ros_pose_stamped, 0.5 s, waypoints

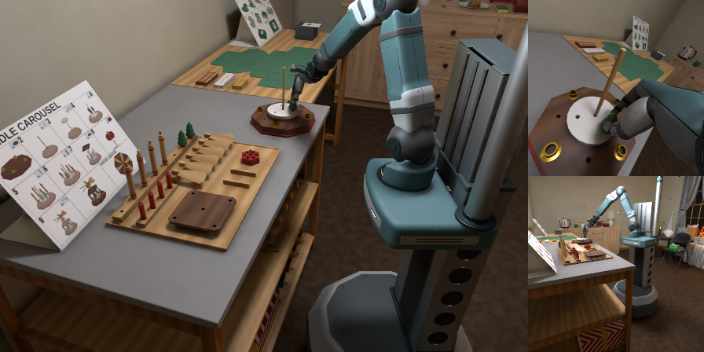R 328 -491 859, 33 -2 -95, 6 -100 4, 7, tips 15 30 124, 15 60 126, 7 44 65. Base. Camera 423 937 1486, 1 -83 -56, -100 -1 -1
pose: {position: {x: 0.3277, y: -0.4909, z: 0.8594}, orientation: {x: 0.986, y: 0.030, z: 0.165, w: 0.013}}
gripper: {position: 0.0069}
thumb: {thumb_x: 0.0154, thumb_y: 0.0302, thumb_z: 0.1242}
index: {index_x: 0.0155, index_y: 0.0601, index_z: 0.1256}
middle: {middle_x: 0.0068, middle_y: 0.0441, middle_z: 0.0650}
base: {forward: 0.0000, left: 0.0000, turn_left: 0.000}

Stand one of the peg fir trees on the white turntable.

pose: {position: {x: 0.3277, y: -0.4909, z: 0.8554}, orientation: {x: 0.986, y: 0.030, z: 0.165, w: 0.013}}
gripper: {position: 0.0000}
thumb: {thumb_x: 0.0157, thumb_y: 0.0369, thumb_z: 0.1226}
index: {index_x: 0.0163, index_y: 0.0537, index_z: 0.1238}
middle: {middle_x: 0.0068, middle_y: 0.0446, middle_z: 0.0646}
base: {forward: 0.0000, left: 0.0000, turn_left: -0.001}
